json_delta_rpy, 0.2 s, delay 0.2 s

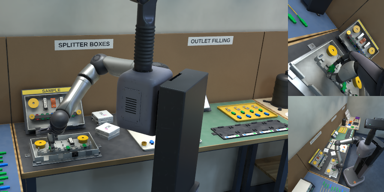R 476 -26 45, 4 0 -100, 78 -63 3, 16, tips 13 20 105, 12 59 105, 5 38 53, -8 36 47. Base. Camera -486 1126 857, 40 -85 -36, -89 -44 6

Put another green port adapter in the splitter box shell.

{"arm": {"position": {"x": 0.9, "y": 0.5, "z": -0.6}, "grip": 0.02}}
